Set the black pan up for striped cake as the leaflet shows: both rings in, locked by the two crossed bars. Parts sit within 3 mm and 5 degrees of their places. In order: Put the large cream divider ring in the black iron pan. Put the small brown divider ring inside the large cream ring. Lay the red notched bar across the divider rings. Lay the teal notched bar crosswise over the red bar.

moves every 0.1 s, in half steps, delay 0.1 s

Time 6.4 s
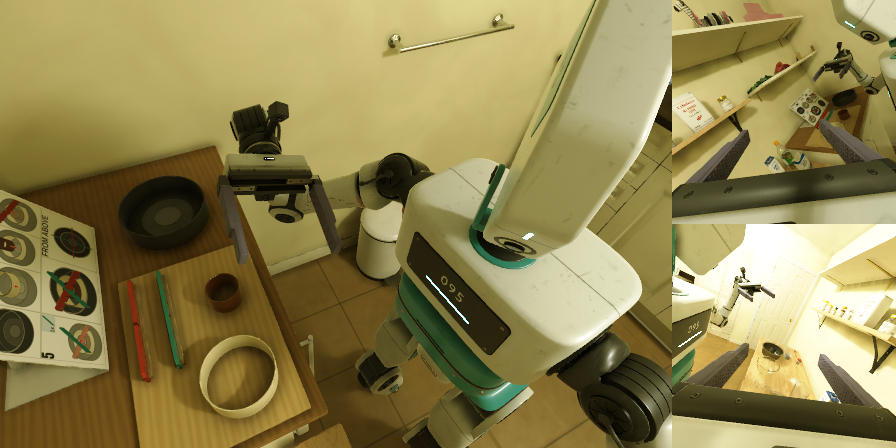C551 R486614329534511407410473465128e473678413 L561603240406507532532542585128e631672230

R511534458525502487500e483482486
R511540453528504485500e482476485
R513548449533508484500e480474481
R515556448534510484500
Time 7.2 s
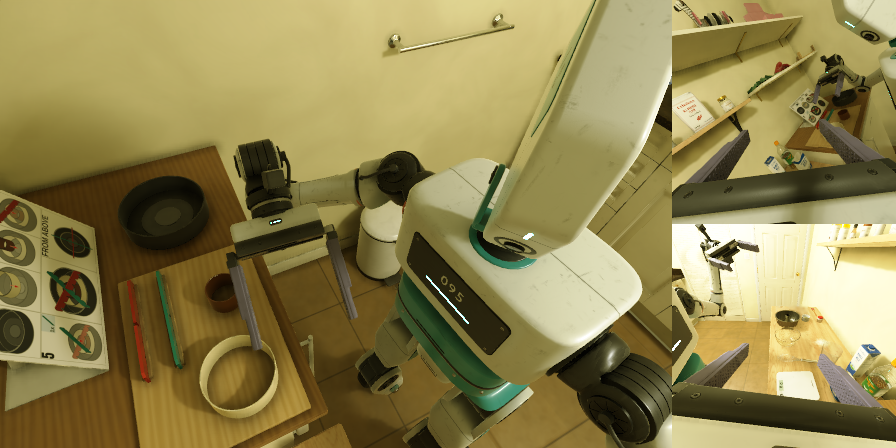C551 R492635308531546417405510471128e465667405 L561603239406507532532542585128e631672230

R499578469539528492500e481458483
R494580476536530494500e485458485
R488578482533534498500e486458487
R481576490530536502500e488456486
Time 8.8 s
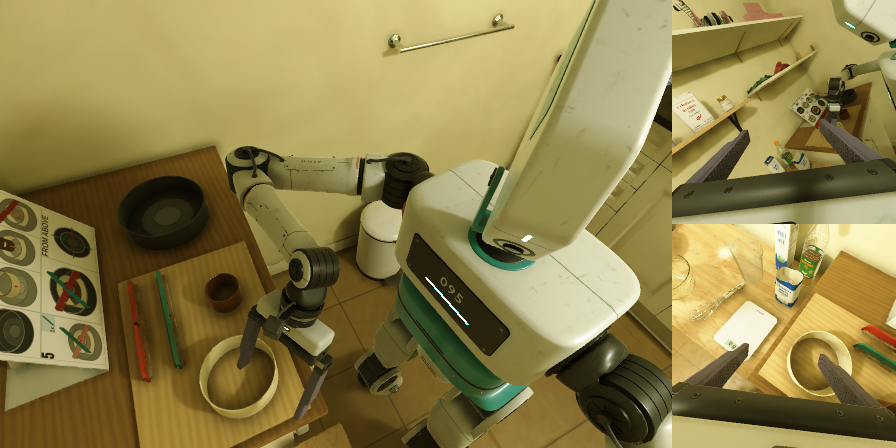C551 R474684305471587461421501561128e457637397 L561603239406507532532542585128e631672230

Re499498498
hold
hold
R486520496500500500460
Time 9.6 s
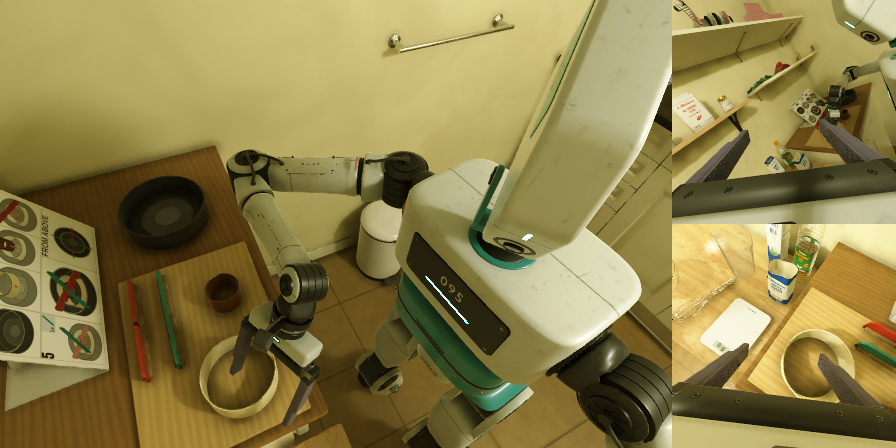C551 R469695305469587462422500563118e458641398 L561603239406507532532542585128e631672230

R498552501500502500460
R499534503500502500460
R500516500498500501462
hold
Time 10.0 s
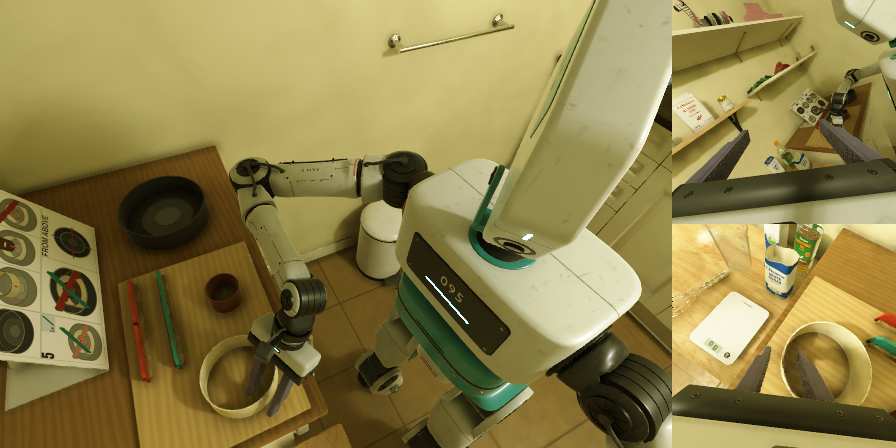C551 R468704305469587462423500563038e458647399 L561603239406507532532542585128e631672230

hold
hold
R500500500502500499477
hold
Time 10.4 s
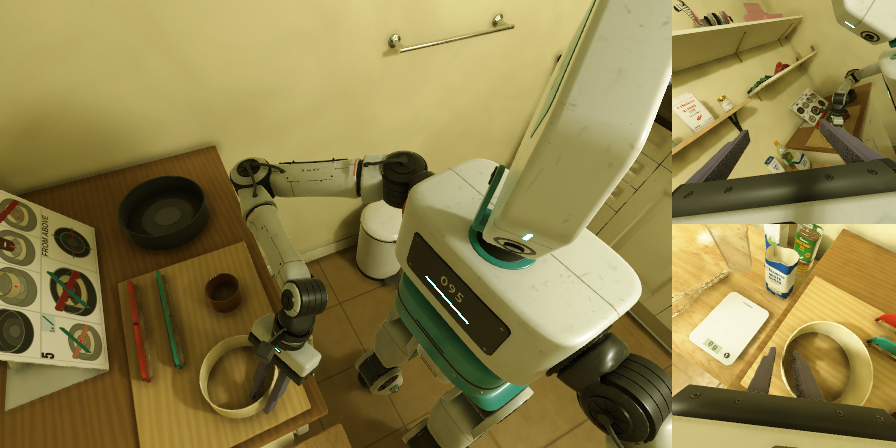C551 R468704305469587462422500563020e458647399 L561603239406507532532542585128e631672230

hold
R500500500500500500497
hold
hold
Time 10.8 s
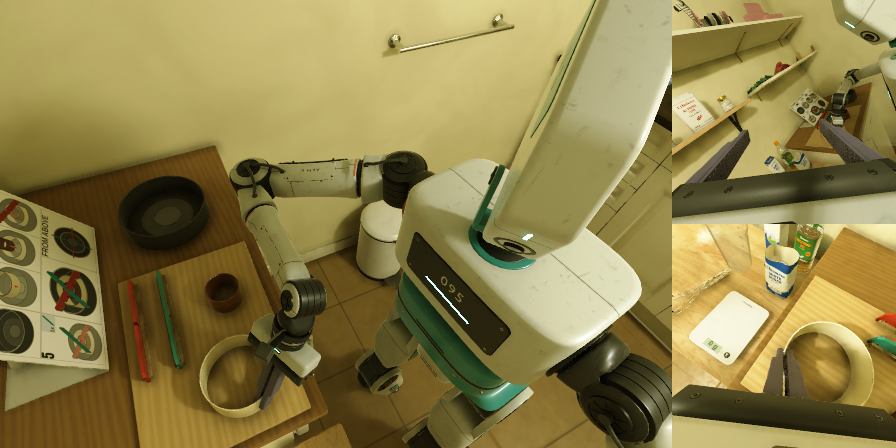C551 R468704305469587462422500563004e458647399 L561603239406507532532542585128e631672230

R500500500500500500509
hold
hold
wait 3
R500470500
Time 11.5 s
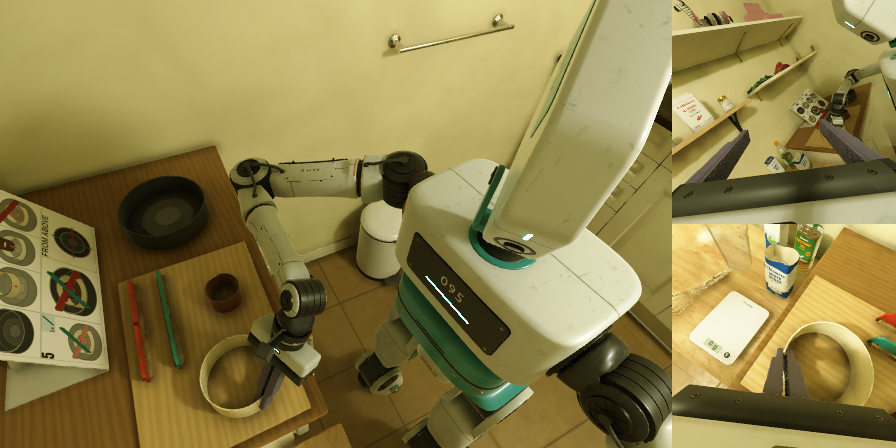C551 R468704305469587462422500563005e458647399 L561603239406507532532542585128e631672230

R496438505
R482420521501504502500
R468422541501508502500e502454538
R451442561500514500500e509464559
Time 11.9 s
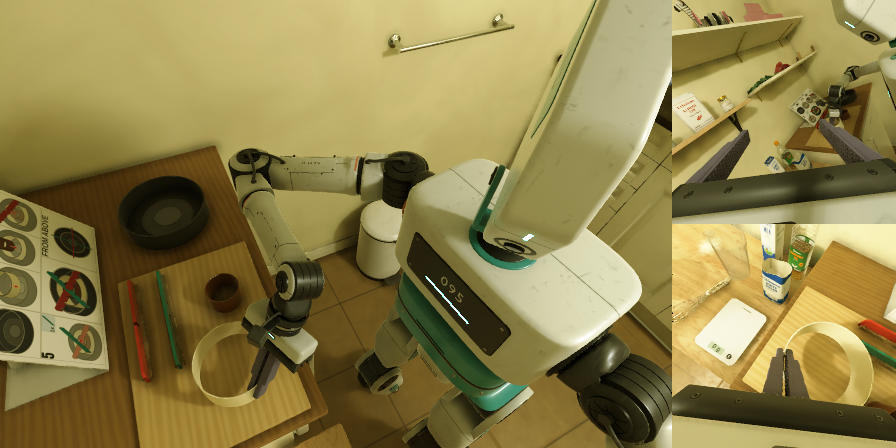C551 R466691308468587463424500565005e458642401 L561603239406507532532542585128e631672230

R440466574500520500500e515480574
R432484580500524500500
R432494583500524500500
R432500583500524500500
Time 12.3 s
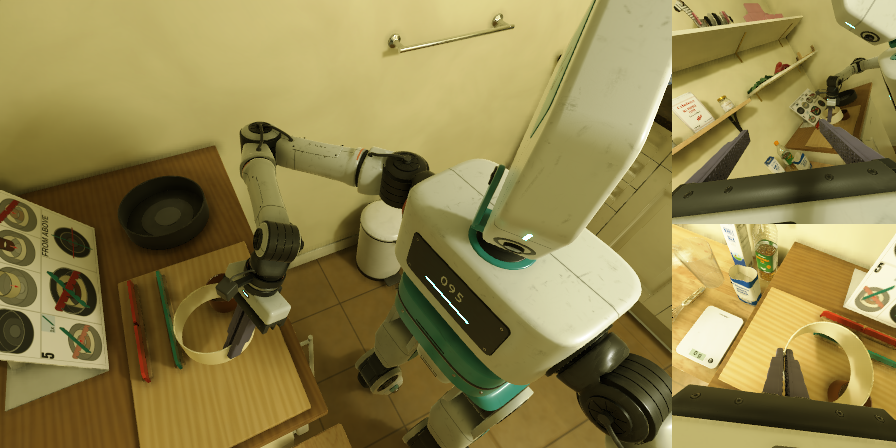C551 R452684324463587468435500576005e461637417 L561603239406507532532542585128e631672230

R432500583501524502500
R430500584503526501500
R432500585503526501500
R432498585501524502500
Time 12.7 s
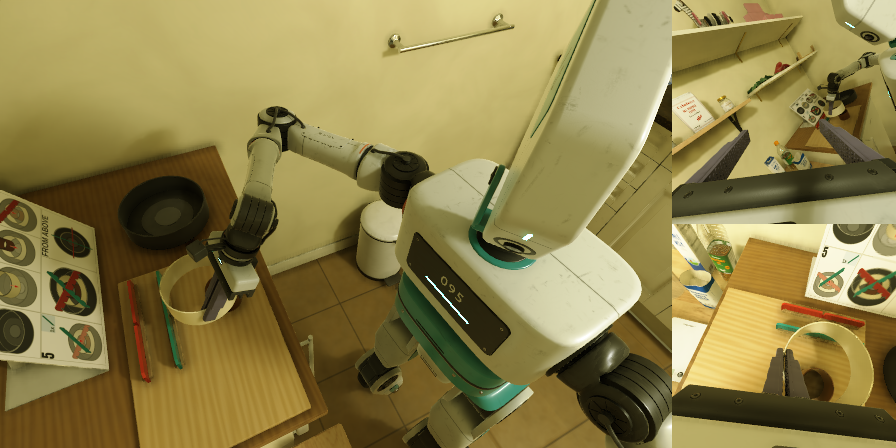C551 R436684342458587475450500586005e468637432 L561603239406507532532542585128e631672230

R432498583501524502500e530492547
R432500583500524500500
R432498585501524502500
R434500584501524502500
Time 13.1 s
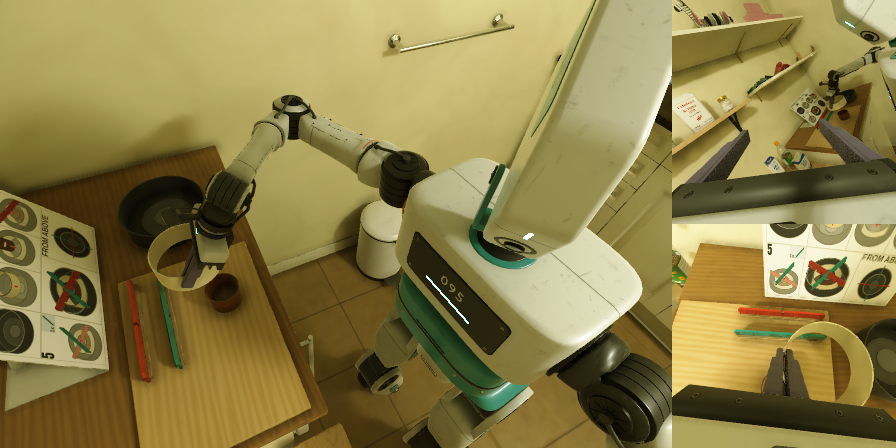C551 R421684361454587483466500594005e475636442 L561603239406507532532542585128e631672230

R432498585501524502500
R432498585501526502500
R434498584501526502500
R434500584500524500500
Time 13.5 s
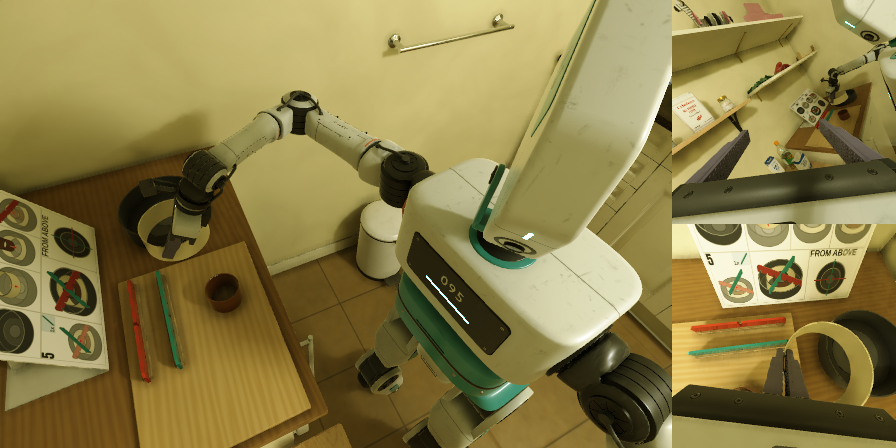C551 R406684380451587492485500599005e479636447 L561603239406507532532542585128e631672230

R434500584500524500500
R434500584501524502500
R435500581503522501500
R442506573503516501500
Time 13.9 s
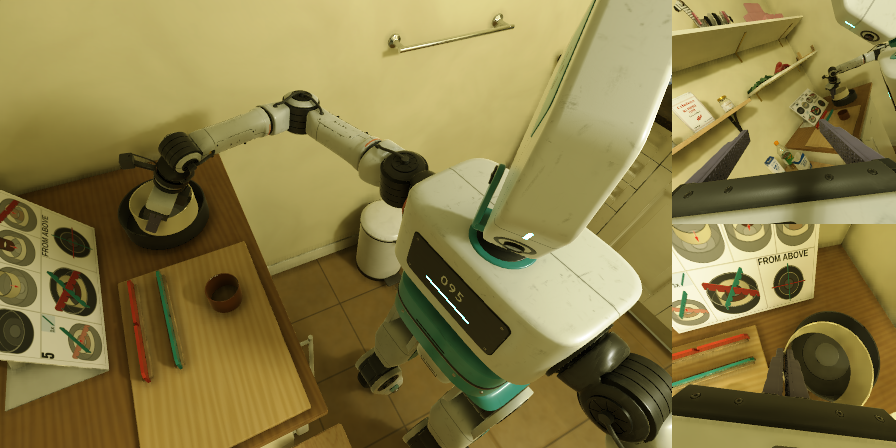C551 R391684398451587501502500600005e480637448 L561603240406507532532542585128e631672230

R451512561501510502500
R468514541501506502500
R482516521
R493512508
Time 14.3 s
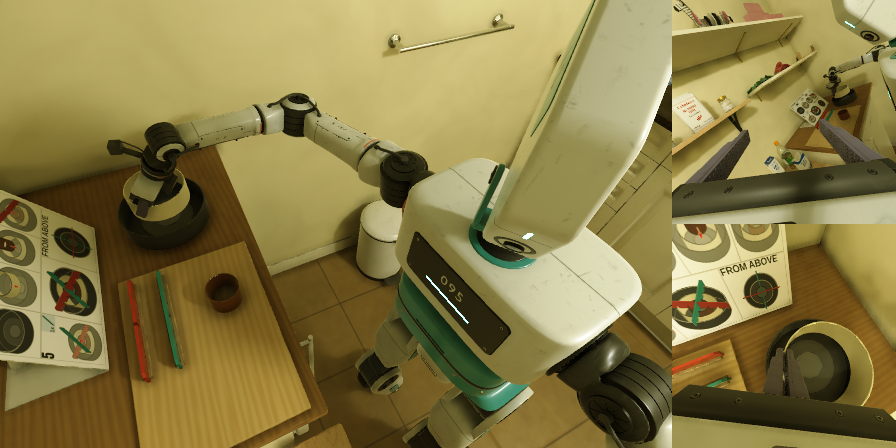C551 R382687410451587505510500600005e478637446 L561603240406507532532542585128e631672230

R499508503
R500502500
hold
hold
R499524498
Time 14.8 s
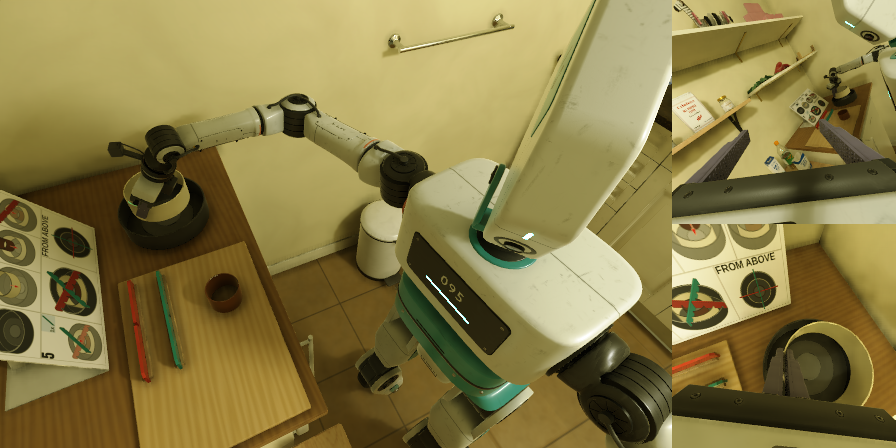C551 R382689410451587505510500600005e478638446 L561603240406507532532542585128e631672230

R497550499
R496564502e502504504
R498560501e500502500
R500546500
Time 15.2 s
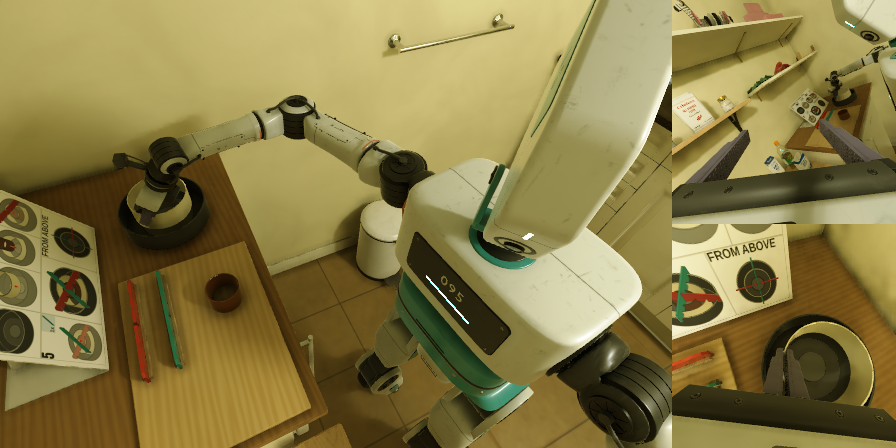C551 R381698410451587505509499600005e478639446 L561603240406507532532542585128e631672230

R502534499500500500500
R500520500
R500508500
hold
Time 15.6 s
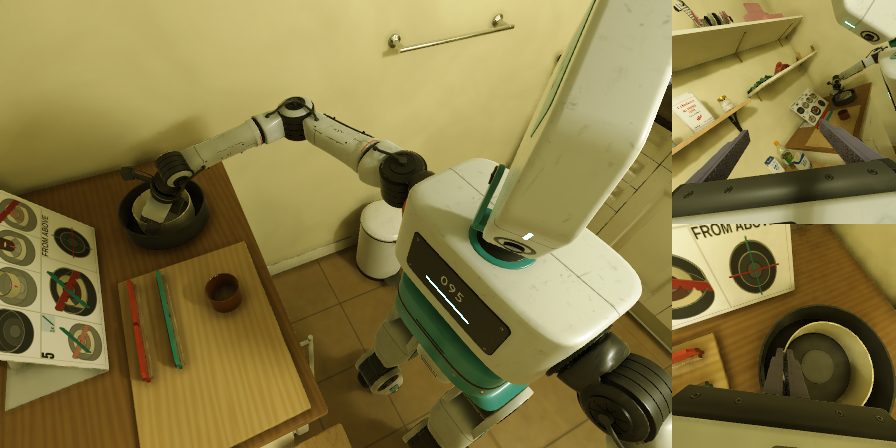C551 R381706410451587505510500600005e478640446 L561603240406507532532542585128e631672230

hold
R500504500500500500517
hold
hold
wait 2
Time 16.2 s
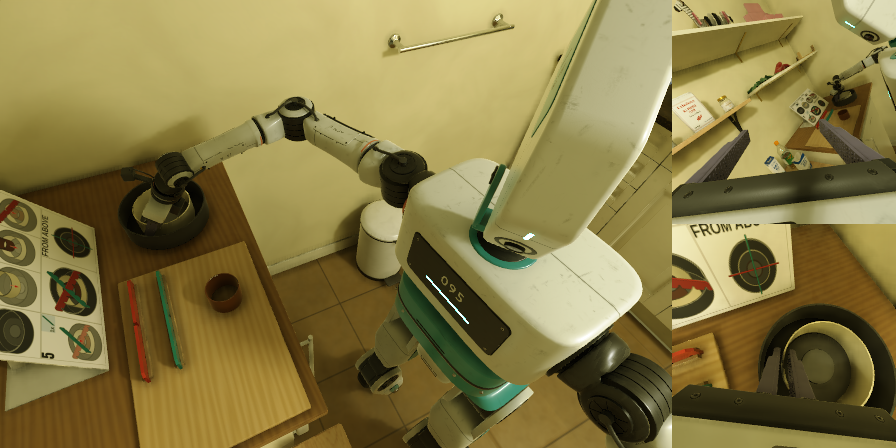C551 R381706410451587505510500600022e478640446 L561603239406507532532542585128e631672230

hold
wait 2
R500462500
R502424499
R510404492500498500500
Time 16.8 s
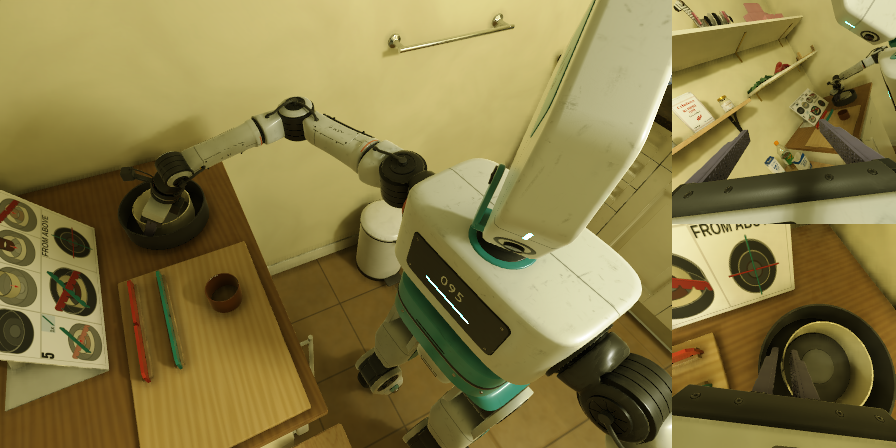C551 R381703410451587505510500600022e478639446 L561603240406507532532542585128e631672230

R523404483500494500500
R543422463500486500500
R565446444501480497500
R577470433501478497500
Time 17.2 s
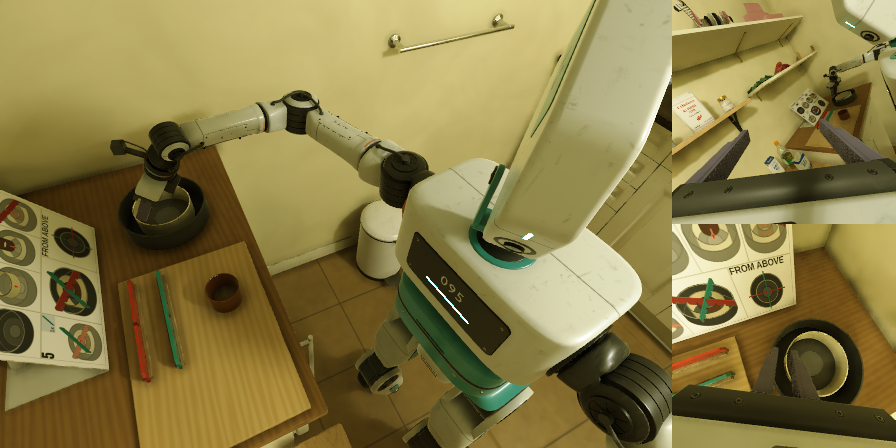C551 R386683406450587502504500600022e480636448 L561603239406507532532542585128e631672230

R581488428501476497500
R585500426501476497500
R587504425500476496500
R587504425498476496500
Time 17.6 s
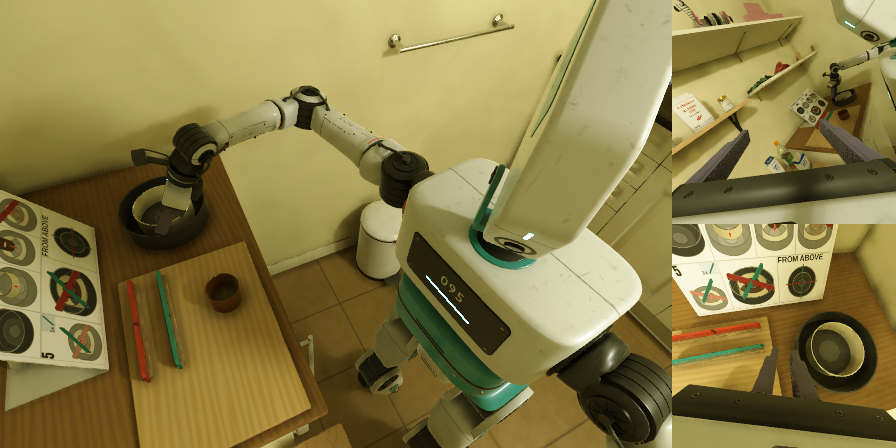C551 R404679391451587494486499599022e484636451 L561603240406507532532542585128e631672230

R587504425498476496500
R587504425500476496500
R583504427500476496500
R571502438501482497500
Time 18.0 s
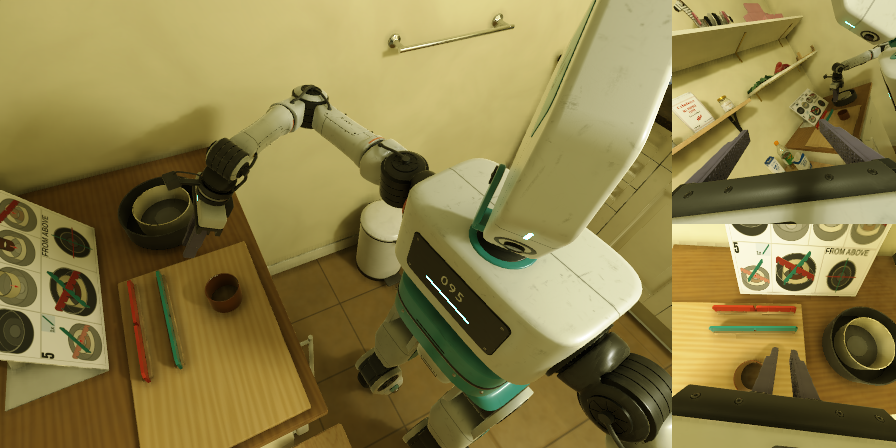C551 R423679375454588486469499595022e484635451 L561603240406507532532542585128e631672230

R556502453499490498500e484496484
R534502470499496498500e490494490 Le501500502
R516502487
R504500495
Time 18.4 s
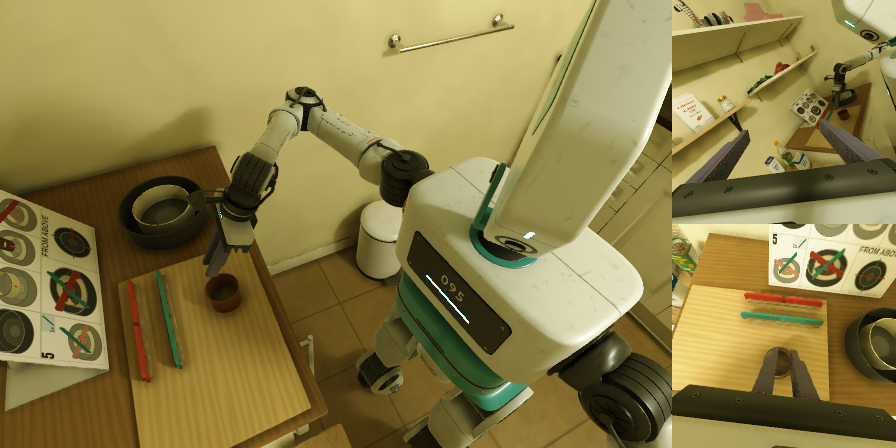C551 R436680364456588482461499592022e481635449 L561603239406507532532542585128e631672230

hold
hold
hold
R500514500500500500540
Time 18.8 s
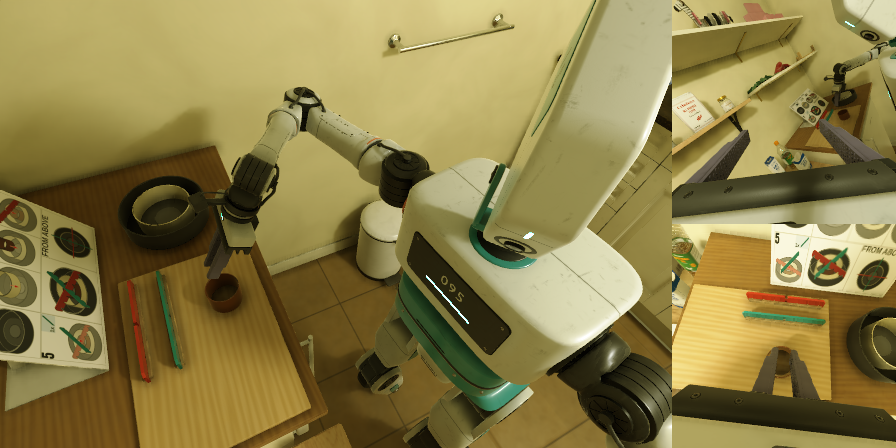C551 R436680364457588482460500592022e481635448 L561603239406507532532542585128e631672230

R500528500500500500540
R500532500500500500540
R500532500500500500540
R500532500500498500540
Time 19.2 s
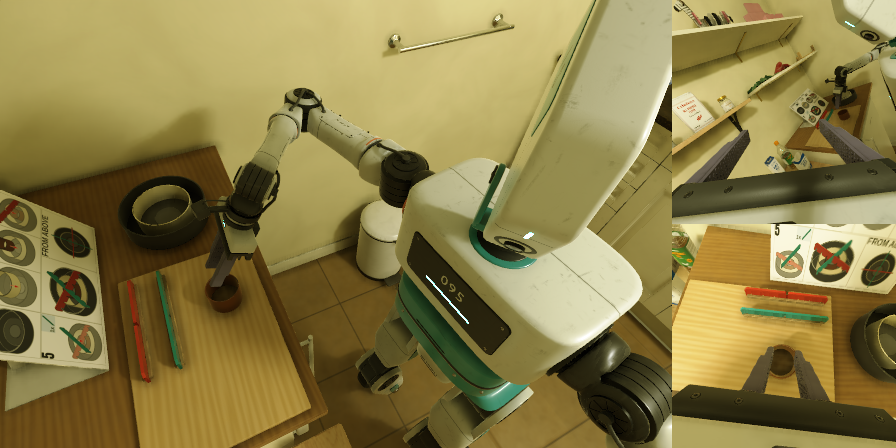C551 R436685364457588482461500592049e481636449 L561603239406507532532542585128e631672230

R501532502499498498539
R500530500
R500532500
R500532500
